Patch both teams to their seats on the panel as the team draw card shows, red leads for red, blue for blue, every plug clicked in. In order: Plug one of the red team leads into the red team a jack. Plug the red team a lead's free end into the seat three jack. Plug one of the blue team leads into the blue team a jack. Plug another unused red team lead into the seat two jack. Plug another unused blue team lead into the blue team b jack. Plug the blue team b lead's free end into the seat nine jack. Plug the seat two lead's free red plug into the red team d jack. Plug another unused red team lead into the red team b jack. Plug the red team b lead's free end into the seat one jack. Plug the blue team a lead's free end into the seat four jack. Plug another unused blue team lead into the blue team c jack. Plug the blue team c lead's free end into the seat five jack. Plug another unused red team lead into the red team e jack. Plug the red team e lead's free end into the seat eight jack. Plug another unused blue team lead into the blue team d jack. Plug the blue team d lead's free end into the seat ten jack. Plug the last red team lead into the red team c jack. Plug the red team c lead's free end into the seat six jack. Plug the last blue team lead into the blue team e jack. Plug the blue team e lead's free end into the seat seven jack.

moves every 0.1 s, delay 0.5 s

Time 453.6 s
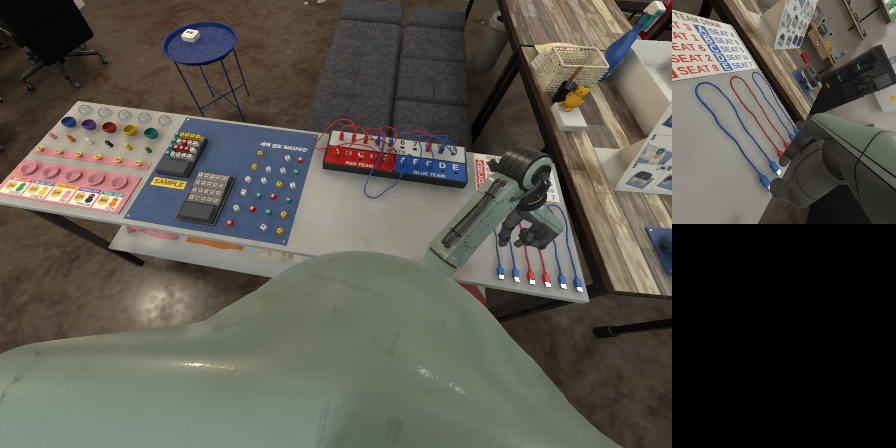C562 R615663320491595469600508494011t520535649i521578650m508553590r487548580e538650283

hold
hold
hold
R501507508491500501500
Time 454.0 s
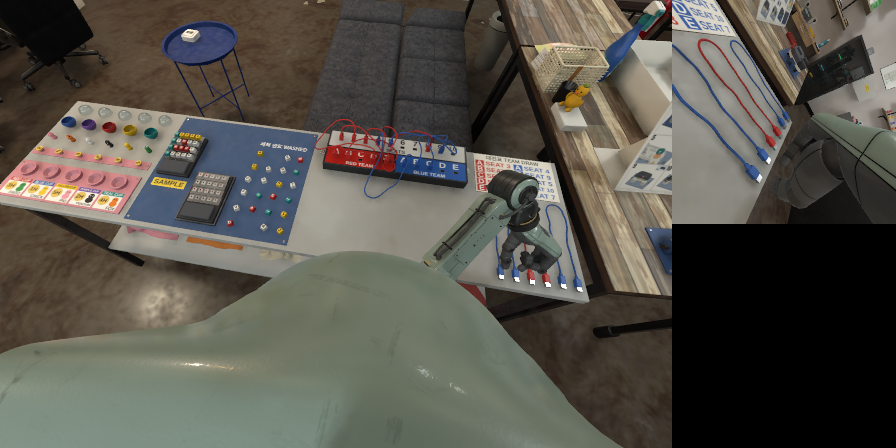C562 R617671308493592462599501484011t520535649i521578650m508553590r487548580e534653278

R501515515481500501500
R500517517478501501500
R500516513479501501500
R500516508483500500500
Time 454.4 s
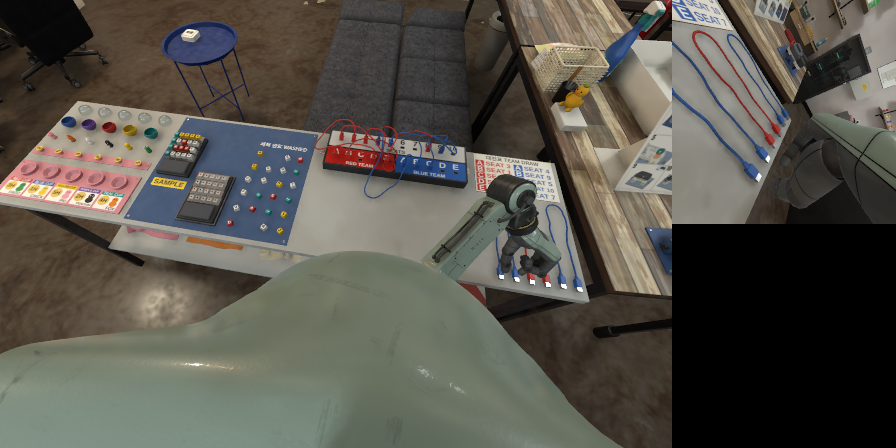C562 R617672307493592461599500483011t520535649i521578650m508553590r487548580e534654277

R500516504488500500500
R500515502493500500500
R500513501
R500509500
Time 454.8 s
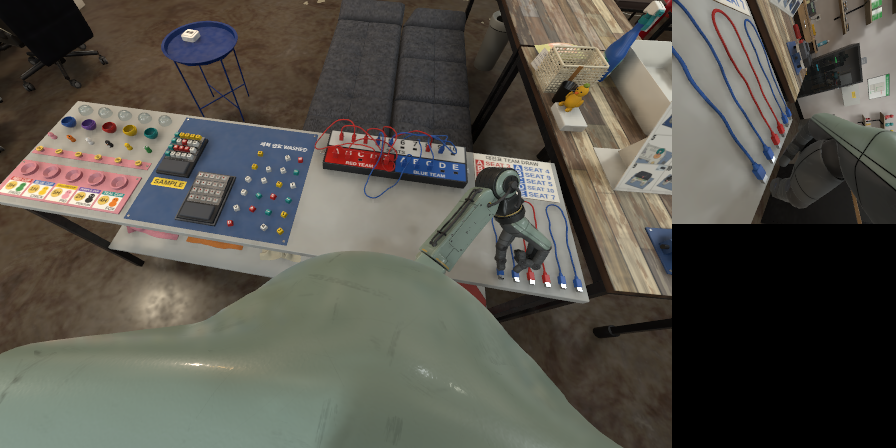C562 R618677311491581442598498482011t520535649i521578650m508553590r487548580e536650285

hold
hold
Rt501499500
Rt501501500i500498500
